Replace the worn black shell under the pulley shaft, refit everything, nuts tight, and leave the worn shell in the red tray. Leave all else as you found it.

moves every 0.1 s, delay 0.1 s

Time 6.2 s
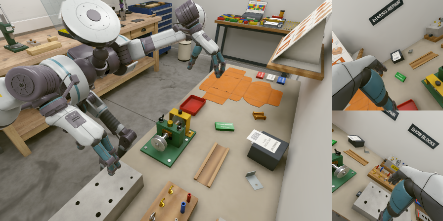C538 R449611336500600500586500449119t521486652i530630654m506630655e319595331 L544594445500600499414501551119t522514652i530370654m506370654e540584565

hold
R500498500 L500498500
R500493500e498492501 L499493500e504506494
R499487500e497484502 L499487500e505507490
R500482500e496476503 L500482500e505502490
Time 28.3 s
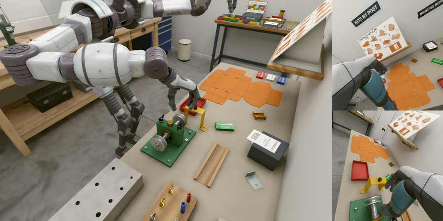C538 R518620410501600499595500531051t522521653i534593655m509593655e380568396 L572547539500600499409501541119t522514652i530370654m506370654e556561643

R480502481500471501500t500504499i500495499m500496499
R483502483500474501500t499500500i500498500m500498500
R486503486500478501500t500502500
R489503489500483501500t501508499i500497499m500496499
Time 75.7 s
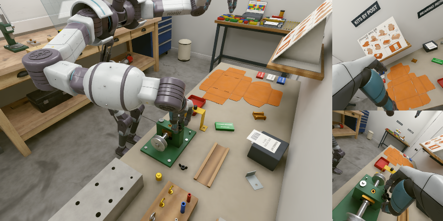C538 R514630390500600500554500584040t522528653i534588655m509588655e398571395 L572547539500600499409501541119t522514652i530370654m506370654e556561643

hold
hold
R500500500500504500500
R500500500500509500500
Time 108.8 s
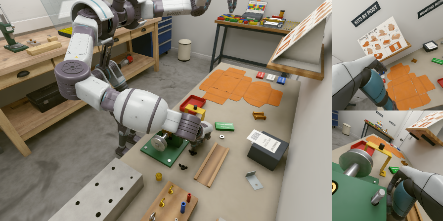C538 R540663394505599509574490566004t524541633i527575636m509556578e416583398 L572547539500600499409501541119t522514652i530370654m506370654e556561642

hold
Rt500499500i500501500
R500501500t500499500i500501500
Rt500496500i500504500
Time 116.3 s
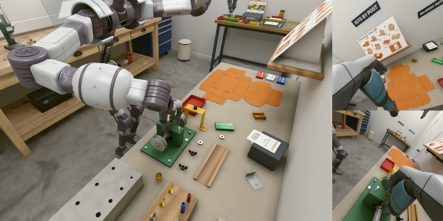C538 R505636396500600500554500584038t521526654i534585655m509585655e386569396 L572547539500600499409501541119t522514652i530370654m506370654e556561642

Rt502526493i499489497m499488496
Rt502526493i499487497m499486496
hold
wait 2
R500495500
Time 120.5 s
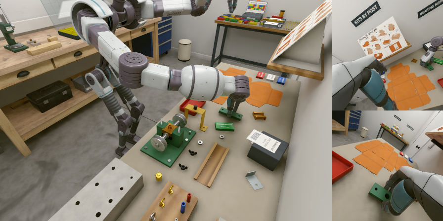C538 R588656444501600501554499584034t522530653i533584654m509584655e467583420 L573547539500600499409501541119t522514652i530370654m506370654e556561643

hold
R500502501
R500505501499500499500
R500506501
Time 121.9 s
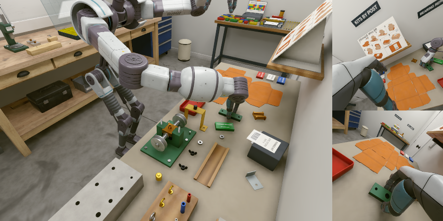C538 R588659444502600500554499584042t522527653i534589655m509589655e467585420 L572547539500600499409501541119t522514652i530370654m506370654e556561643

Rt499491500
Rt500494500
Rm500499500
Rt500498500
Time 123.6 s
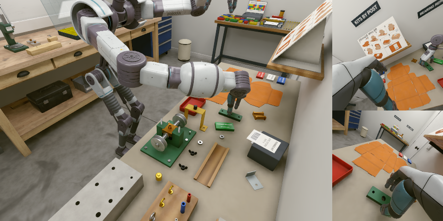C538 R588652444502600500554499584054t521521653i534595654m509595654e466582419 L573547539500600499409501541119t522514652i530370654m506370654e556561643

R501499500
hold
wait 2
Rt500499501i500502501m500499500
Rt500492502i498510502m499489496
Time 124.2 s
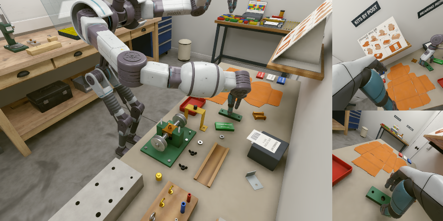C538 R588651444502600500554499584054t521521653i534595654m509595654e466582419 L572547539500600499409501541119t522514652i530370654m506370654e556561643

Rt500480502i495520502m498469476
Rt500473500i490527499m499461451
Rt501478498m501474452
Rt500484497i493514496m501490465
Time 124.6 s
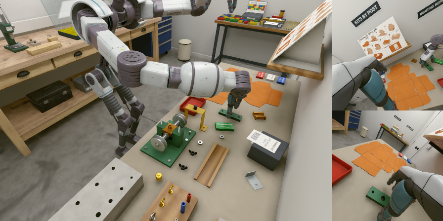C538 R588651444502600500554499584071t521498655i527620656m507559619e466582419 L572547539500600499409501541119t522514652i530370654m506370654e556561643

Rt500491498m501497487
Rm500498492
Rm500500496
R499497499t500504501i499496501
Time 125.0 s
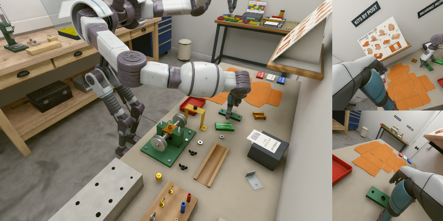C538 R588651444502600500554499584083t521486652i522627654m508554595e466582419 L572547539500600499409501541119t522514652i530370654m506370654e556561643

R496490498500500501500t500507501i499493501
R491483495t500510501i500490500
R486478492t500511500i500491499
R480476488t500511500
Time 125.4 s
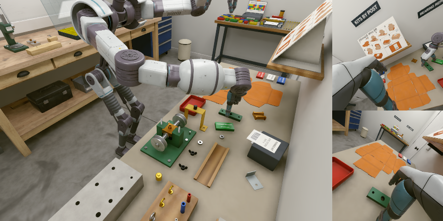C538 R586646443501600500554500584070t522495653i521616656m508555593e464580417 L573547539500600499409501541119t522514652i530370654m506370654e556561643

R476473487t500511500i500494499e476485483
R474472485t500511500i500493500e474484483
R474472485t500510498i500490496e474486485
R474472485t501510492i501489491e474488486
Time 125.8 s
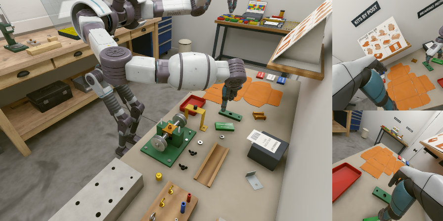C538 R575635437501600500554500584052t522508653i522608654m508555593e454574410 L572547539500600499409501541119t522514652i530370654m506370654e556561643

R473475484t502511484i502490485e473489487
R470480483t502510482i503491484e471491487
R468486481t501507487i502491489e470493488
R465494480t500507494i501491495e467497488
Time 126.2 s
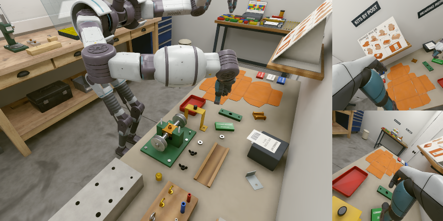C538 R564625430501600500554499584031t524522636i524593637m508555593e442569404 L573547539500600499409501541119t522514652i530370654m506370654e556561643

R465498479t500508498i501490499e466499489
R464501479t500509500i500495501e466500490
R465499480i500496500e466499492
R464500480t500497500i500497500e466499493
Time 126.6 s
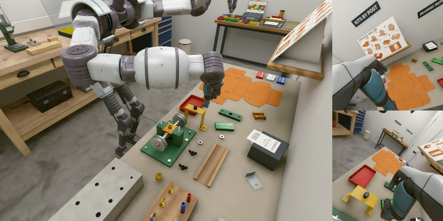C538 R549624421501600500554499584017t524531633i525584635m508555593e428569399 L572547539500600499409501541119t522514652i530370654m506370654e556561643

R464500480t500500499i501492498m500500497
R464501480t500498500i500499500m500499500
R465500479t500503500
R465500479t501501500i500501500m500500501
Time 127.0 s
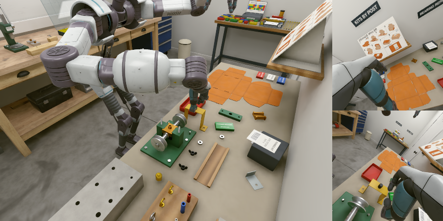C538 R533624412501600500554499584015t524531633i526579635m508554592e413569396 L572547539500600499409501541119t522514652i530370654m506370654e556561643

R464500479500500501500t501505498i501495498m500500497
R465499480t500502500i500501500m500501500e468496499
R465499480m500500501e469495500
R468501482e474496500
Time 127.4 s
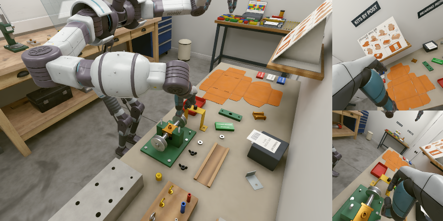C538 R518624403501600500554499584011t524535632i526579634m508554591e399568395 L572547539500600499409501541119t522514652i530370654m506370654e556561643

R471504484
R478508487
R486510491500501501500
R492514496
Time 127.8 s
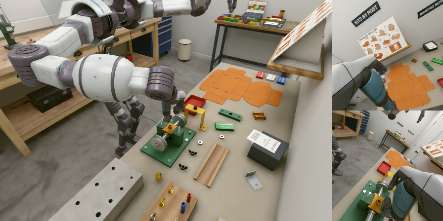C538 R507626397501600500554499584013t524535633i526582635m508554593e388567395 L572547539500600499409501541119t522514652i530370654m506370654e556561642

R497511498
R500506499
R500503500
hold
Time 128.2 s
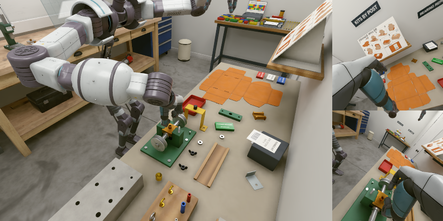C538 R506630396500600500555500584013t524535633i526582635m508554593e387568396 L573547539500600499409501541119t522514652i530370654m506370654e556561642

hold
hold
R500506500
R499512500
R499516499
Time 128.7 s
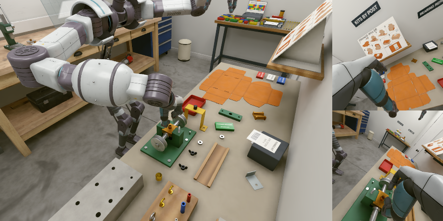C538 R506632396500600500555500584013t524535633i526582635m508554593e387568396 L572547539500600499409501541119t522514652i530370654m506370654e556561642

R500515499
R500516500
R500516501
R500513500
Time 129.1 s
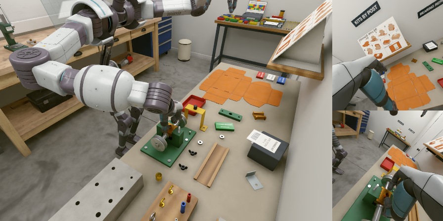C538 R505638396500600500555500584013t524535633i526582635m508554593e387570396 L572547539500600499409501541119t522514652i530370654m506370654e556561642

R500510500t500502500i500499500
R500506500t500505500i500495500
hold
hold
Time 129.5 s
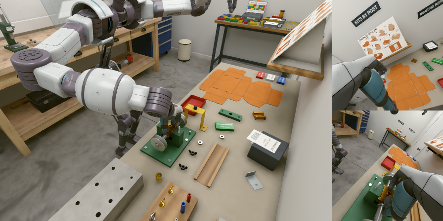C538 R506642396500600500555500584009t524537633i526579634m508554593e388571396 L572547539500600499409501541119t522514652i530370654m506370654e556561642

R500502500500499500500i500496501
Ri500496501
Rt500501500
Rt500496500i500496501
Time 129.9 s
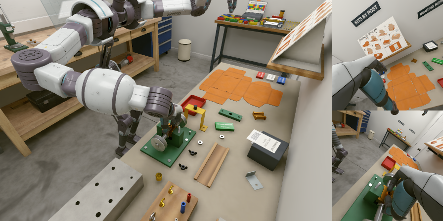C538 R506642396500600500554500584004t524539633i527574635m508554593e388572396 L572547539500600499409501541119t522514652i530370654m506370654e556561642

Rt500501499i500499500
R499502499t501506497i501496498m500500497
Rt501511496i501493496m500499496
Rt501511496i502492496
Ri502491497m500500496
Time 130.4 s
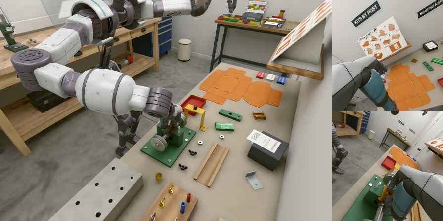C538 R505642396500600500554500584002t524541632i527572634m508554590e388572396 L572547539500600499409501541119t522514652i530370654m506370654e556561642

Ri502491496m501500496
Rm501500496
Rm500500496
hold
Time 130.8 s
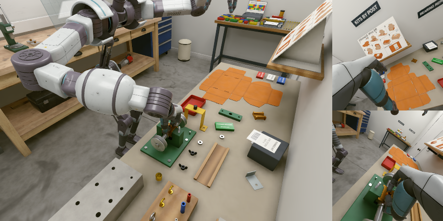C538 R506642396500600501554499584001t524541632i528572634m509554585e388572396 L573547539500600499409501541119t522514652i530370654m506370654e556561642

R500500500m500500496
R500496500
R499490500m500501497e498494500
R500485500e498492500
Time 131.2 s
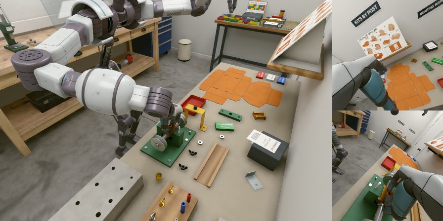C538 R505641396500600501554500584001t524542632i528572635m509554581e388572396 L573547539500600499409501541119t522514652i530370654m506370654e556561642

R500481500
R499478500t501510496i501489495m500501498
R499474499
R501472500
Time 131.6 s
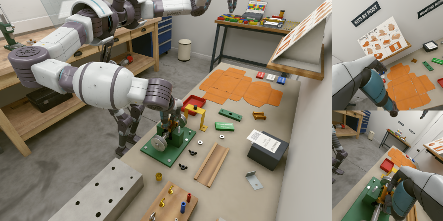C538 R505634396500600500554500584001t524542632i528572635m509555580e387569396 L572547539500600499409501541119t522514652i530370654m506370654e556561643

R503473503
R508480508
R513489514
R521495520
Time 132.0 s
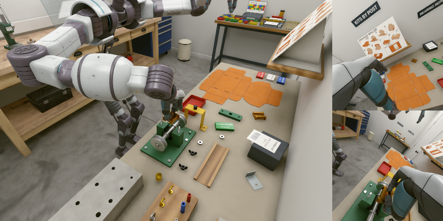C538 R507624398500600500554500584002t524542633i527572635m509556578e388567395 L572547539500600499409501541119t522514652i530370654m506370654e556561642

R528498526e522499499
R533499531e527498499
R536499535e529501500
R536500536e531503501
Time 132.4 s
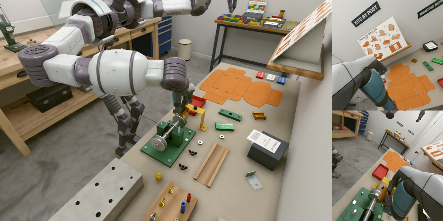C538 R519623409499600500554500584002t524542633i527572635m509556578e397567395 L572547539500600499409501541119t522514652i530370654m506370654e556561643

R537498535501500500500e534501502
R536500535e535500503
R536500535e535501504
R534499533e534501505
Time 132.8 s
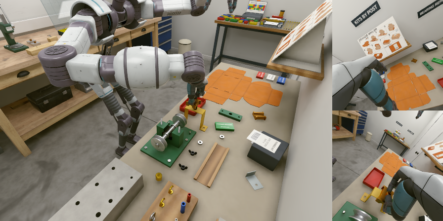C538 R535624425499600501554500584002t524542633i527572635m509556578e412568396 L572547539500600499409501541119t522514652i530370654m506370654e556561643

R530501530e530502505
R524504525500501500500e525502505
R520509520e521504505
R517516516e517506505
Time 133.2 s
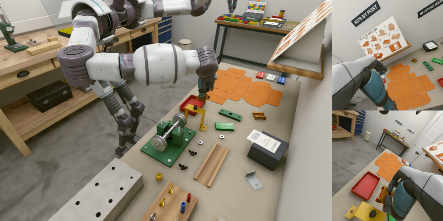C538 R547625437498600501555500584002t524542633i527572635m509556578e425569398 L573547539500600499409501541119t522514652i530370654m506370654e556561642

R515525515e516510505
R515532514e516513505
R515538515e517516506
R513539513e516517507
